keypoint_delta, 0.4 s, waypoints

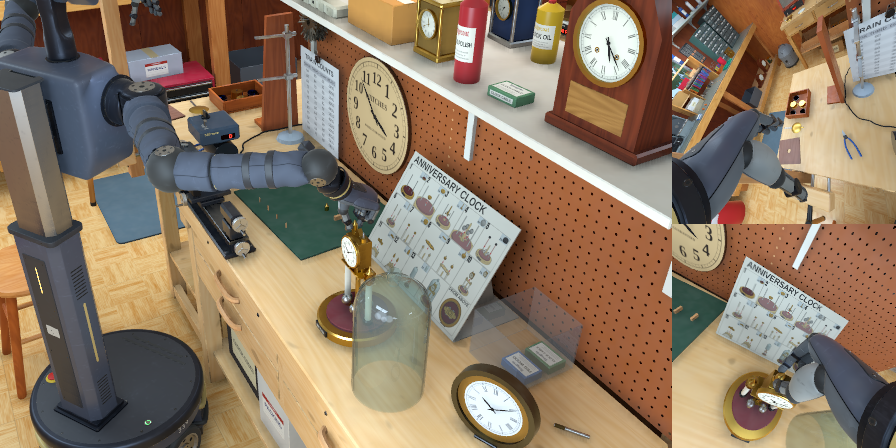R 45 845 1321, -6 98 17, 90 -2 45, 3, tips 15 34 125, 16 59 125, 7 45 63, -10 43 56, -22 42 51. L -582 655 2196, 0 100 0, -48 0 -88, 96, tips 15 12 123, 21 -106 124, 4 -106 125, -13 -107 122, -28 -104 102. Base. Camera 1111, 0 54 84, 100 0 0

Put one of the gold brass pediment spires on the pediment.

R500500500492500496508500504t500494500i499506500m500499503r500498503l501498502 L500500500 B500500500
